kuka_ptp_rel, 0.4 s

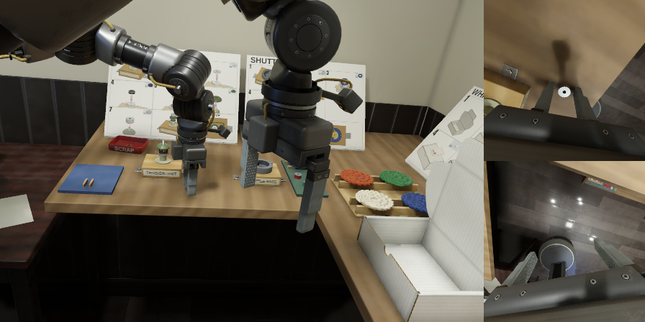R joints 132 21 -128 88 -71 39 151, 566 -238 217, 0 0 -100, 0 -100 0, 110. L joints 102 6 -124 57 -68 27 127, 655 163 14, 0 0 -100, -27 -96 0, 38. Torso joints 670. Camera 268 -554 462, 55 73 -41, 82 -56 10

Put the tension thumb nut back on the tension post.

R: PTP_REL {A1 -0.01, A2 -0.04, A3 -0.01, A4 -0.05, A5 0.00, A6 0.02, A7 -0.02}
L: PTP_REL {A1 -0.04, A2 0.57, A3 0.45, A4 0.71, A5 0.30, A6 -0.38, A7 0.26}
L: GRIP(14.6)
